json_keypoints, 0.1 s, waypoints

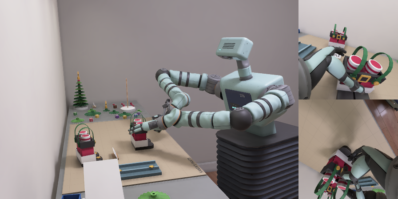R 584 -161 102, 98 -19 -9, -6 16 -98, 11, tips 15 23 90, 14 56 91, 5 37 62. L 673 -111 109, 8 -89 -45, -99 -10 2, 81, tips 13 21 98, 18 -99 98, 3 -99 100. Base. Camera 1268 1157 539, -45 -87 -20, -89 46 -3
{"right": {"points": [466.5, -137.8, 113.3, 584.6, -163.6, 117.3, 582.7, -158.6, 86.9], "thumb": [14.7, 22.9, 89.9], "index": [14.3, 56.3, 91.2], "middle": [5.4, 36.5, 62.0]}, "left": {"points": [662.9, -4.8, 163.4, 622.9, -116.5, 110.0, 722.9, -106.0, 107.9], "thumb": [12.7, 21.1, 97.6], "index": [18.2, -98.6, 98.3], "middle": [3.2, -98.9, 99.8]}, "base": [0.0, 0.0, 0.000]}

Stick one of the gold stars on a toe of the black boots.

{"right": {"points": [466.3, -137.7, 113.8, 584.4, -163.6, 117.7, 582.5, -158.6, 87.3], "thumb": [13.7, 22.6, 89.9], "index": [14.1, 55.3, 92.1], "middle": [5.4, 36.6, 62.2]}, "left": {"points": [661.2, 29.2, 177.2, 621.8, -82.3, 123.0, 721.9, -71.6, 121.6], "thumb": [13.0, 21.4, 97.4], "index": [18.1, -98.6, 98.3], "middle": [3.3, -98.8, 99.2]}, "base": [-0.6, -0.5, 0.000]}
